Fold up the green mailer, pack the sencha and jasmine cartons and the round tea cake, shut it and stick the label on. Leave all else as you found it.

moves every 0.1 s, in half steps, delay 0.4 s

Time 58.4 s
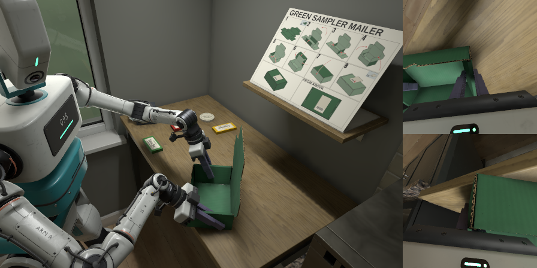C534 R524688391579561493510499600009e445643326 L517684449539592495509502600023e440644502

L542506503499498457492
L530500503499498469494
L521502506501496482500
L515506509
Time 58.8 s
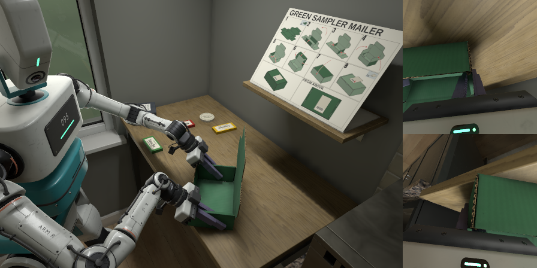C534 R525688391579560491512500599010e445644327 L527687449568573493509501600015e432651507

L512514510
L510522510
L506530509e497508491
L505534509
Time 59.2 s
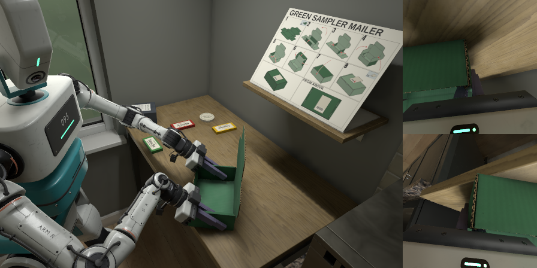C534 R525688390580560490512500599009e445644327 L530686448579560490512501599010e426655510

L505530509
L505524509502492500496
L505524509502492500508
hold
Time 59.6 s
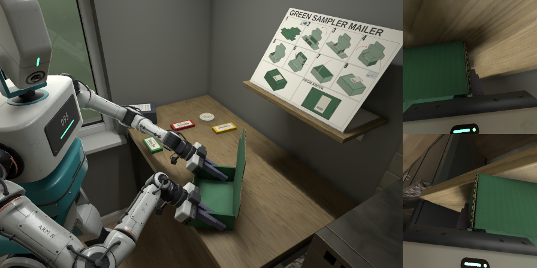C534 R525688391579561491512500599009e445644327 L531688448580559490511500599010e426655509

hold
hold
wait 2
L512504502500498498520
L518486499502502498500
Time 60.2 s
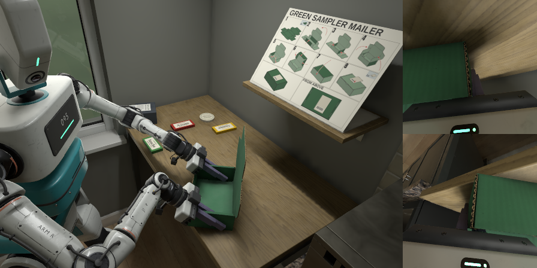C534 R524688391579561491512500599009e445643327 L531689448580559491511500599010e426655509

L510458500502502500500
L487436502501500504500
L468422510502498511500
R497500504500498500500 L457418523501496514540e514460527
R491500529500490500500 L457440557500494512540e494462546
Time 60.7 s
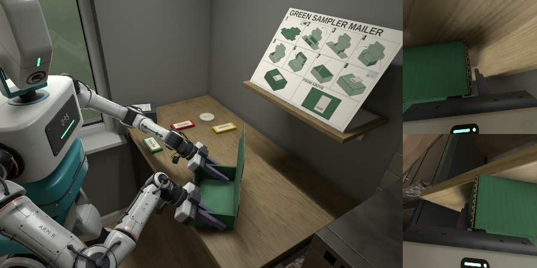C534 R525688392579560491512499599009e445644327 L533686448579560490513500599030e427654509

R479498559500482500500 L462468591499490508540e469472561
R475498575500478500500 L467488608497488508500
R476498577502476500500 L470498610497486506500
R478502569502478500500e507498518 L470500610497486506500
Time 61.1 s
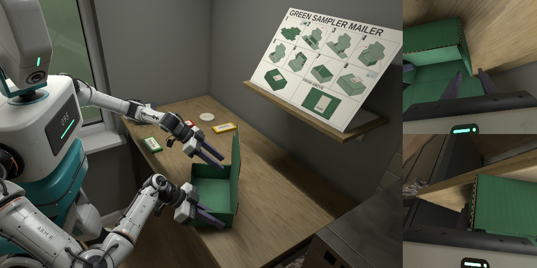C534 R524688393580560496506499600009e444643325 L525670451575566491512500599062e430648513

R480502557502480500521 L470500610497486506500
R488500534 L472500613499486504500
R491494515 L474500611499486504500
R488468500499496504500 L478500612497486506500
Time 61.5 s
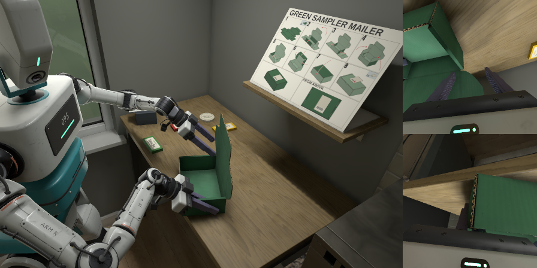C534 R519688409580560510489499599009e445644329 L518667474572569497502503600091e421643527

R483436491499500508500 L484502613497484506500
R477414482498506512500e521460494 L498504611497484508500
R471410468496510513500e523454494 L515506610496482511500e496476509
R472432440498514514500e509462473 L534506604496480513500
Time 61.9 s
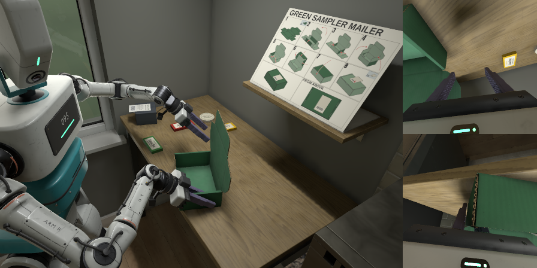C534 R516687415578560514484499599029e447644333 L512667499570572502492504600091e407635539

R474458408500518514500 L552506597496478513500
R477472390500522514500 L566510587495480515500
R477480388498522514500 L571512578497480516500
R477484388498522514500e473480434 L572522566498482514500
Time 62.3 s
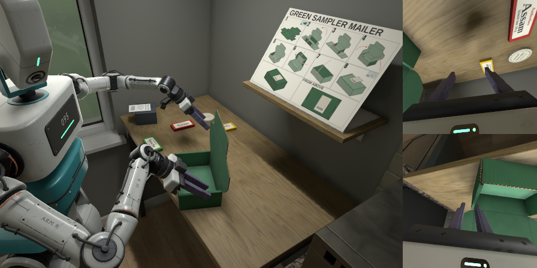C534 R510668410574567509488499599030e451636331 L513668523564577509479507598091e400627545

R477484390500522512500e469476434 L565534548498484512500
R480486407500518510500 L545546520
R484490430499514508500 L527548497502496500500
R491494462499508506500 L512532492
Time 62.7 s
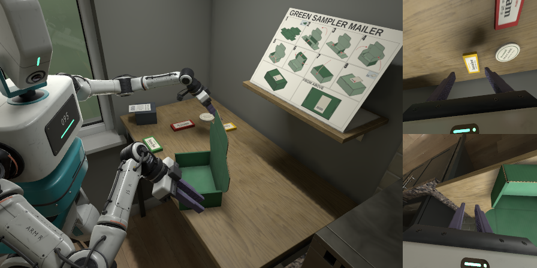C534 R505662387567574499503499600030e447632318 L527671542553584514464507593091e416630537

L505512497
hold
hold
hold
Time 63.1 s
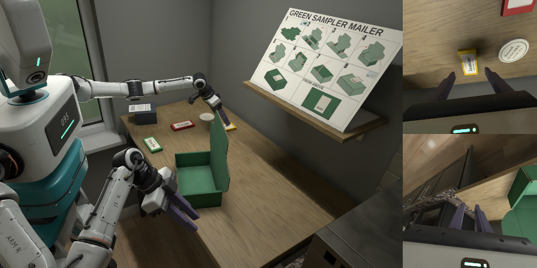C534 R501659369562578491515499599030e440628306 L536680546548586515458507591091e429630527

hold
hold
L500498498
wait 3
L502522500
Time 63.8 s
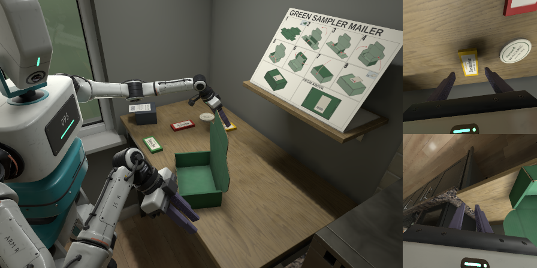C534 R501659369561579491515500599030e440627305 L536680545548586516458507591091e429631527

L504544503
L506550503
L504542501
L502526498
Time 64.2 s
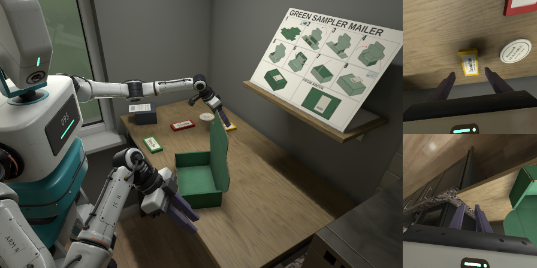C534 R501659369561579491515500599030e440627305 L536680545549586516458507591091e429631527

hold
L500500500
L500500500500500500460
L500500500500500502460
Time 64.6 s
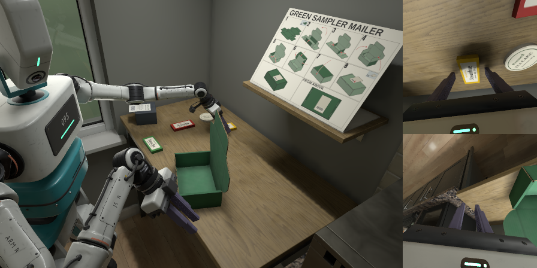C534 R501659369561579491515500599030e440627305 L537690546548586516458507591091e430633525

L500500500500500500460
L500500500500500500500
L500500502500500500479
hold
L500496500
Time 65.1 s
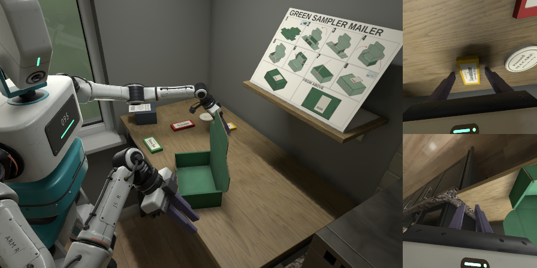C534 R501659369561579491515500599030e440627305 L537691546548586516458506591081e430634524

L500480500
L500462500500500500494
L500458500
L500466500
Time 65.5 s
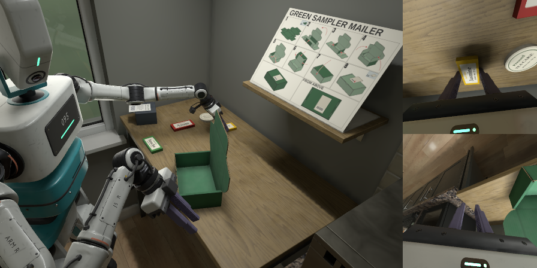C534 R501659369561579491515500599030e440627305 L537691546548586516458506591055e430634524

L500482500
L500494500
hold
hold
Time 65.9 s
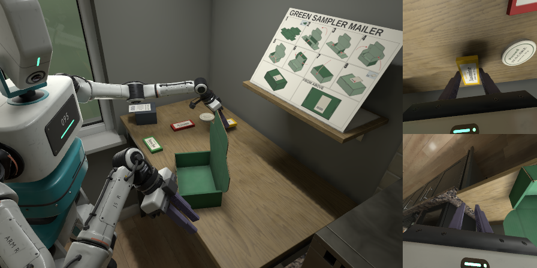C534 R501659369561579491515500599030e440627305 L537683546548586516458506591055e430632525

L485468495500502500500
L465436492500504500500
L448420485500506500500e455478547
L438422473500508500500
L426440456500510502500
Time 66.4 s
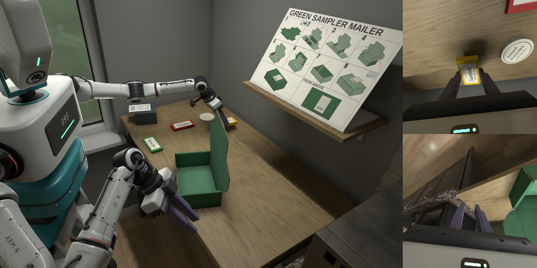C534 R501659369561579491515500599030e440627305 L537681545548586516459506591055e430631526

L419462441498510502500
L415478432498510502500
L414486426500510502500
L416488422499508504500
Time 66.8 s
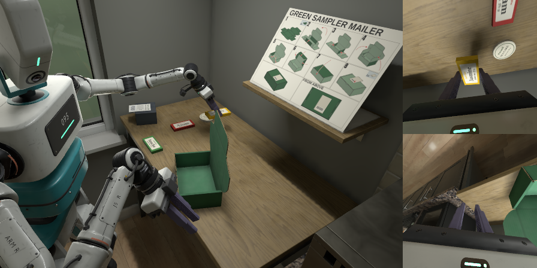C534 R501659369561579491515500599030e440627305 L525664541550585515463506593055e421627535

L421490417497508504500
L435492409498510502500
L453496400498510502500
L475500392500508502500
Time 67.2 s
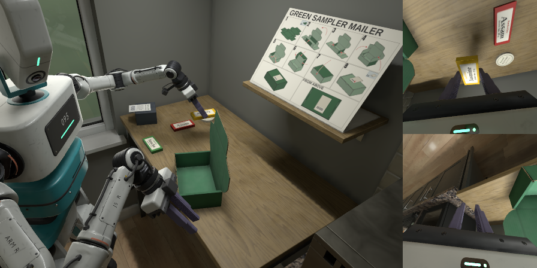C534 R501659369561579491515500599030e440627305 L507659526551585511469506595055e407625543

L492504387500506502500
L504506387500504502500
L512506388500506500500e582530441
L514504389498506500500e578522437
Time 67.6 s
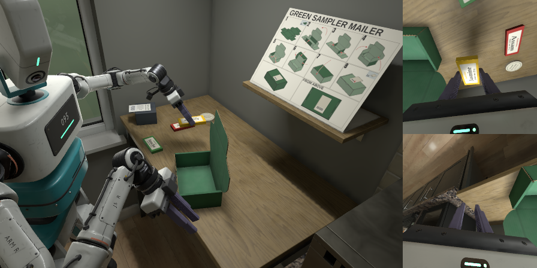C534 R501659369561579491515500599030e440627305 L494658505551586507475506597055e403624545

L514504389498506500500e573522430
L514506387498506500500e570514425
L514506389e568494429
L514504389500504500500e564488428
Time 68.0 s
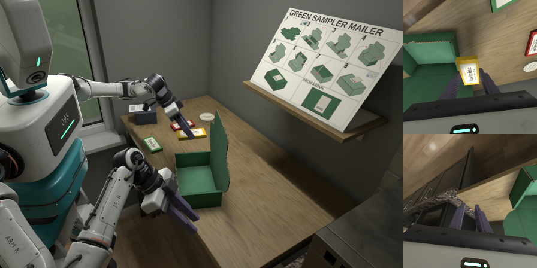C534 R501659369561579491515500599030e440627305 L495659480550586506479506598055e420632534

L514506389500506500500e558484427
L513512393498506500500e547484431
R500500500 L513520403498506498500e535494431
L514544431e515514452
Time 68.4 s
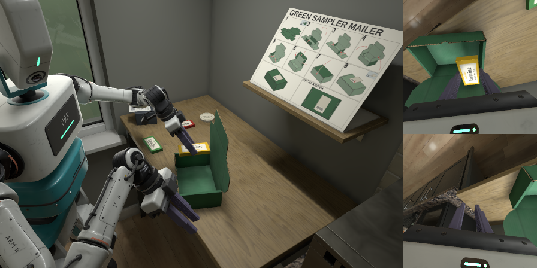C534 R501659369561579491515500599030e440627305 L498660456550586504482506598055e436634518

L513570462498502500500
L512586488
L510586500
L508570503
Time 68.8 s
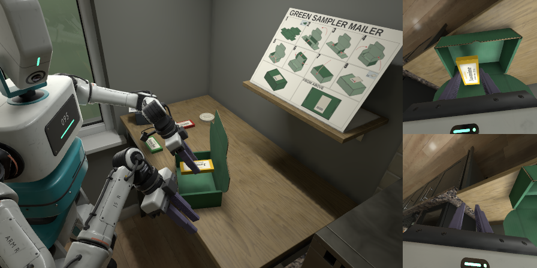C534 R501659369561579491515500599030e440627305 L501664433551586502486506599055e447632501

L504550503
L502538502
L500532502500500500515
L498520500
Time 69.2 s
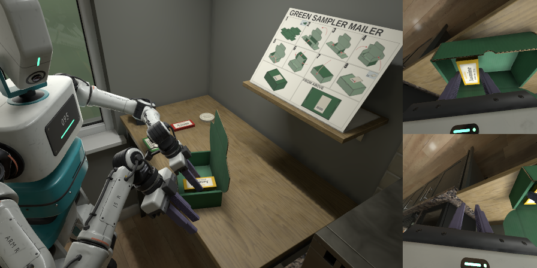C534 R501659369561579491515500599030e440627305 L504682430551586501486506599055e444639498

hold
hold
hold
hold
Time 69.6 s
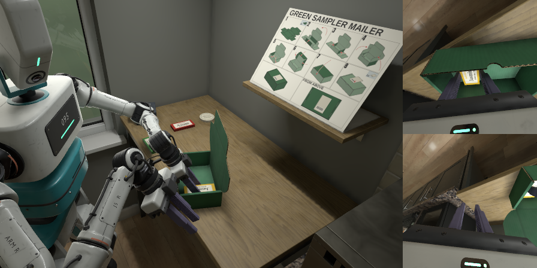C534 R501659369561579491515500599030e440627305 L504690431551586501486506599055e442643498

L494464501e510482502
L486428500e518468501
L478406496e521464498
L473404501500500500540e521462498
L479418529502502500540
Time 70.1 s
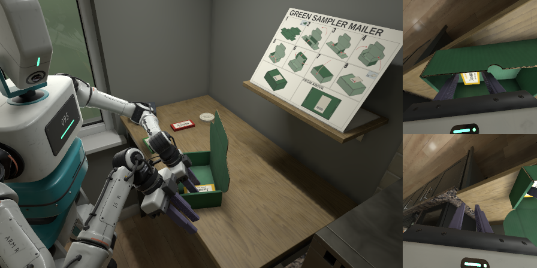C534 R501659369561579491515500599030e440627305 L504689431550586501486506599070e442643498

L489444561502502502540
L503478586502502502540
L512506602502504500540
L516516606502504500534
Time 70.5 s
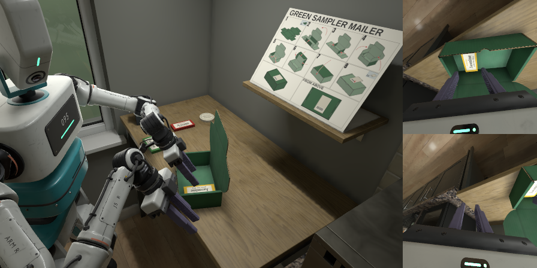C534 R501659368561579491515500599030e440627305 L499669431551586501487507599070e446636499

L517518609
L517518609502504500500
L517518609e435482570
L516516606500504500500e439476560
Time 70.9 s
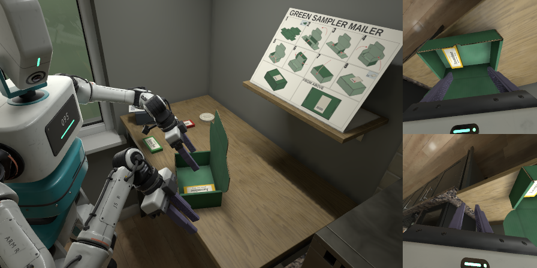C534 R501659369561579491515500599030e440627305 L500665451551586501489505599110e440633513

L516516606502504500500e440478552
L515516608502504500500
L515512608
L513512610502502500500
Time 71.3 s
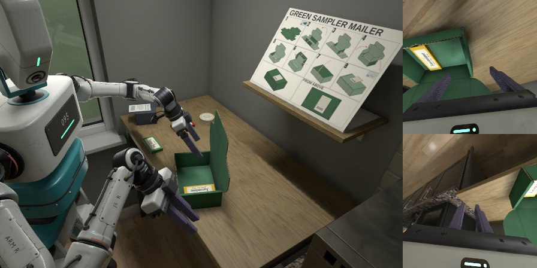C534 R501659369561579491515500599030e440627305 L504669475550586500492505600120e426630530

L513508610502504500500
L511506610502504502500
L509504609502504500500
L509504609
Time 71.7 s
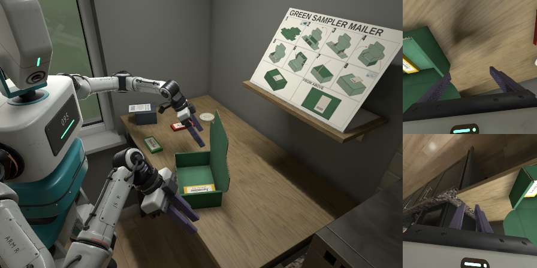C534 R501659369561579491515500599030e440627305 L507672499550587499495504600120e413626540

L509502609502502500500
L509500609502504500500
L509500609502504500500
L509502609502504500500
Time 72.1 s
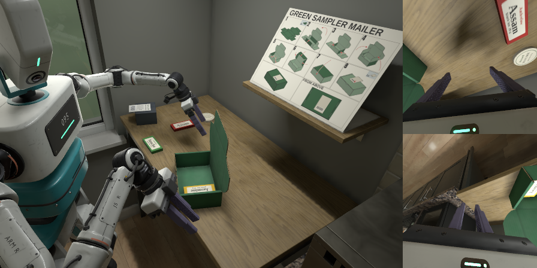C534 R501659369561579491515500599030e440627305 L510674523549587498499503600120e405622545

L507504607e519496493
L508506605504502499500
L509510599504504499500
L507528572502502500500
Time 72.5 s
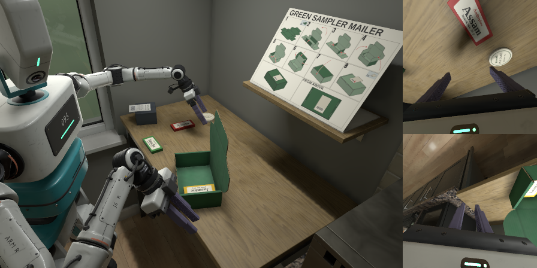C534 R501659369561579491515500599030e440627305 L512674547549587497501503600120e404620545

L506538544
L502528521
hold
hold
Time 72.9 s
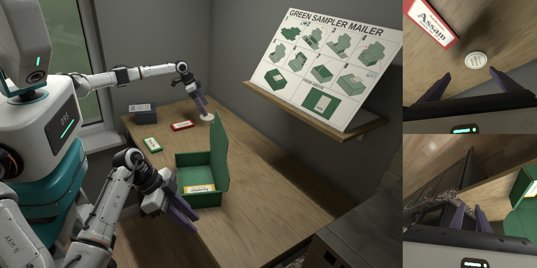C534 R501659369561579491515500599030e440627305 L513676569549587496504502600120e410620543

hold
L502522500
L504542501
L506548499
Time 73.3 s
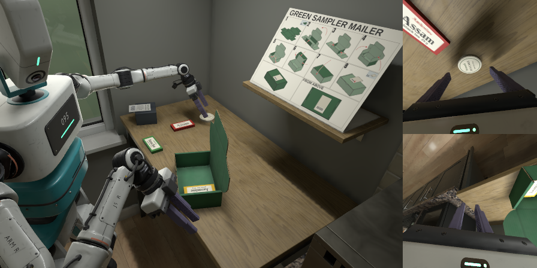C534 R501659369561579491515500599030e440627305 L514681573549587497504502600120e415622540

L504544499
L502526498
L502508498
hold
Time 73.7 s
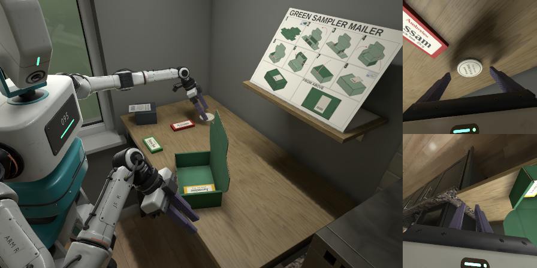C534 R501659369561579491515500599030e440627305 L514687573549587497504501600120e416623539

L500500500500500500460
L500500500500500500460
L500500502500500500460
hold
L500500498500500500474
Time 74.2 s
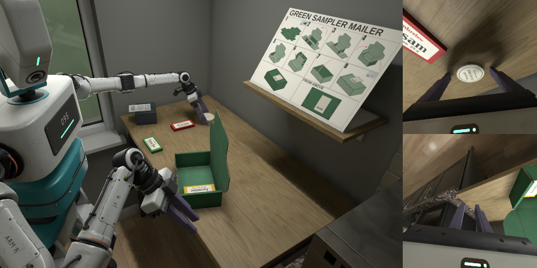C534 R501659369561579491515500599030e440627305 L515691573549587497504501600120e417626538

hold
hold
L500500502500500500495
L500496502
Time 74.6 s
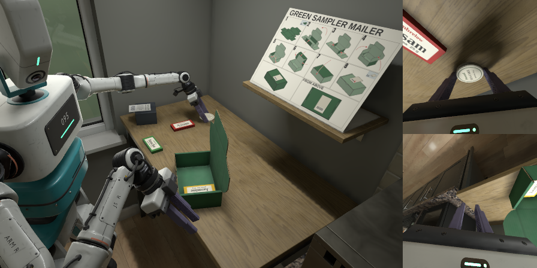C534 R501659369561579491515500599030e440627305 L515691573549587497504501600083e417626538

L500480500
L502462500
L500458500
L500466498
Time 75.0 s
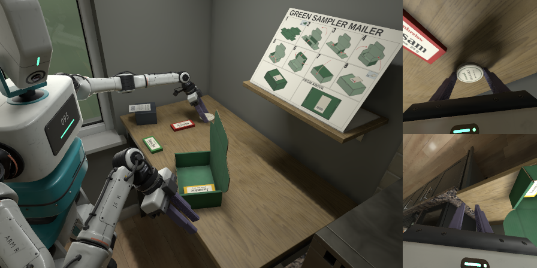C534 R501659369561579491515500599030e440627305 L515691573549587497504501600082e417626538

L500480500
hold
hold
hold
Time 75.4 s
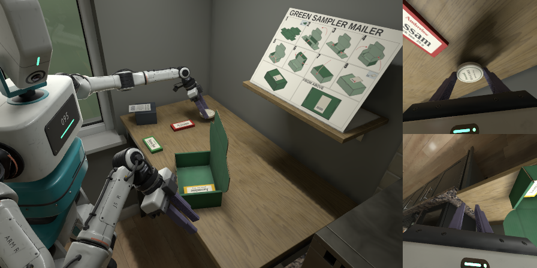C534 R501659369561579491515500599030e440627305 L515684573549587497504501600082e416623539

hold
L501478474
L500458445
L495448424e459484523
L489450411498500500500e459478523
L483460403498498500500
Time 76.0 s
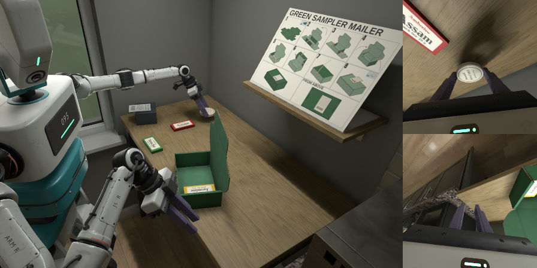C534 R501659369561579491515500599030e440627305 L515682573549587497504501600082e416623539

L475472400498496502500
L471478399498494502500
L469480399498494502500
L469480399498496500500
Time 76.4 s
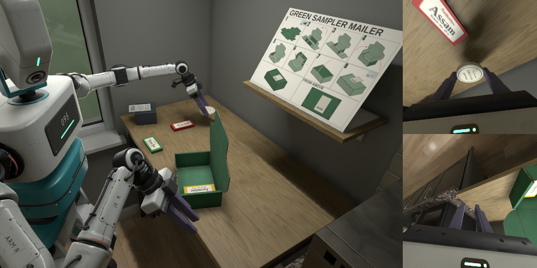C534 R501659369561579491515500599030e440627305 L514672558549587498503500600082e408619544

L469480399498496500500
L471482399500494502500
L476484396500496502500
L482488395498496502500
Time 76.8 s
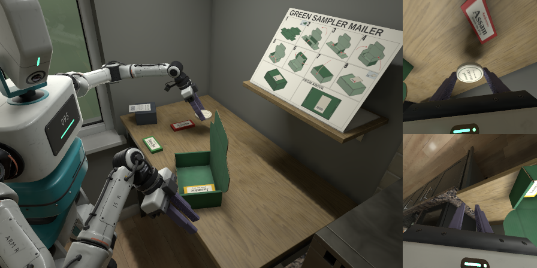C534 R501659369561579491515500599030e440627305 L508667536549587500499501600082e401617547

L486490396498496500500e549516478
L488494394500496500500e558518472
L493496393500496500500e568524461
L497500392e574528450
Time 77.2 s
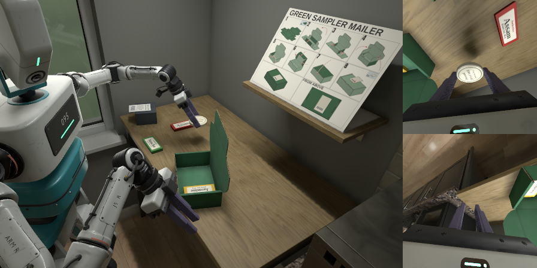C534 R501659369561579491515500599030e440627305 L502663513549587502495501600082e403618546

L499502394500498500500e575522444
L499502394498496500500
L497502394498496500500
L498510398
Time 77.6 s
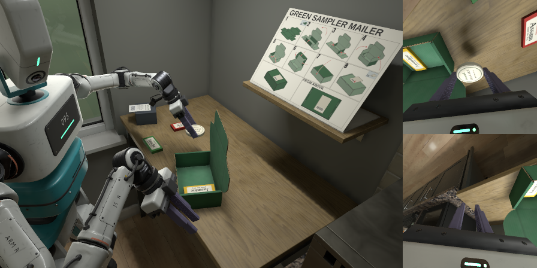C534 R501659369561579491515500599030e440627305 L499661490549587504491501600082e416622540

L502524409500498500500
L505550438
L508572469
L510582492498500500500
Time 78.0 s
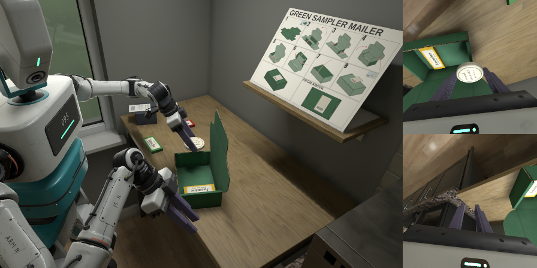C534 R501659369561579491515500599030e440627305 L498662466549587505488501599082e432627526

L510580500e484526501
L506564501
L504546503
L502536502
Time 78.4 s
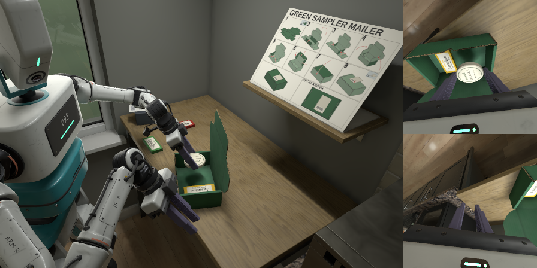C534 R501659368561579491515500599030e440627305 L499672452548587506487501599082e438634515

L500528500500500500516
L498516498
L500506500
hold
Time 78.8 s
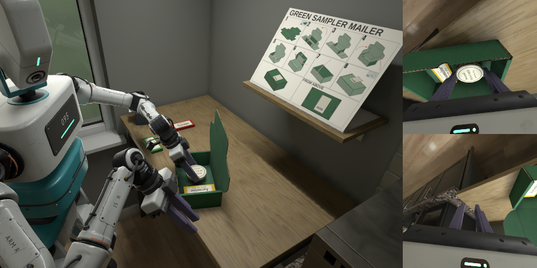C534 R501659369561579491515500599030e440627305 L501686452548587505487501599082e435639515

hold
L500498500
hold
hold
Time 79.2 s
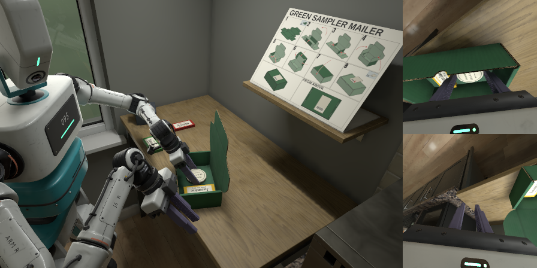C534 R501659369561579491515500599030e440627305 L501691452548587505487502599082e434641515

hold
hold
L492466499
L484428497
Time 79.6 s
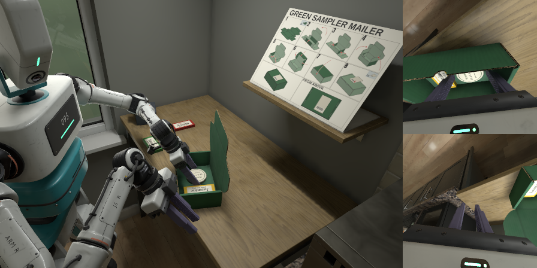C534 R501659369561579491515500599030e440627305 L501690452548587505487501599098e434640515

L476406496
L471402501502500498500e520460504
L476416520504504489500e499462528
L484440542504510478500
L493470550504512476500
